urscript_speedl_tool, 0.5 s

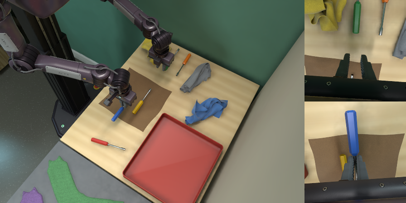R -103 1081 580, 0 100 0, -85 0 53, 6. L 66 1066 782, 5 100 8, 85 0 -52, 23. Base. Camera 1957, 2 88 48, 100 -2 0

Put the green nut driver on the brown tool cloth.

speedl(in_tool([-0.151, -0.023, 0.038, 0.00, 0.00, 0.00]), a=5) # right
rq_move(255) # right
speedl(in_tool([0.196, -0.002, 0.053, 0.00, 0.10, 0.06]), a=5) # left
rq_move(202) # left
set_base([0.000, 0.000, 0.000])
